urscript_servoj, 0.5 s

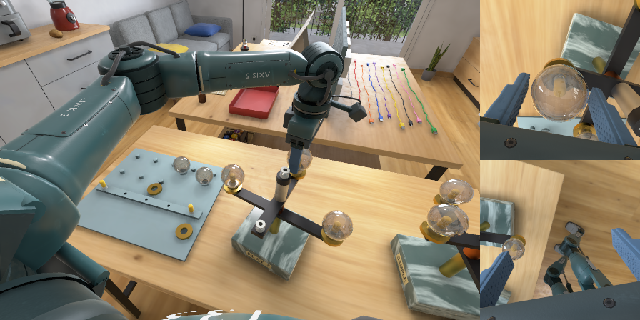R joints 159 85 -132 109 -76 114 -103, 330 -441 371, -1 -1 -100, -78 -62 1, 110. L joints 91 26 -89 82 -89 91 -35, 520 107 226, 0 0 -100, -100 2 0, 66. Torso joints 446. Base. Head 28 42. Camera 103 39 581, 66 35 -67, 47 -88 0
servoj([2.7742, 1.4885, -2.3034, 1.9072, -1.3281, 1.9973, -1.8049]) # right
rq_move(0) # right
servoj([1.5896, 0.4512, -1.5586, 1.4347, -1.5523, 1.5911, -0.6115]) # left
rq_move(102) # left
set_torso([0.446])
set_base([0.000, 0.000, 0.0000])
set_head([0.4875, 0.7347])

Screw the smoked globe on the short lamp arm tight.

servoj([1.6047, 0.4531, -1.5803, 1.4398, -1.5405, 1.5755, 0.4631]) # left
set_base([0.000, 0.000, -0.0003])
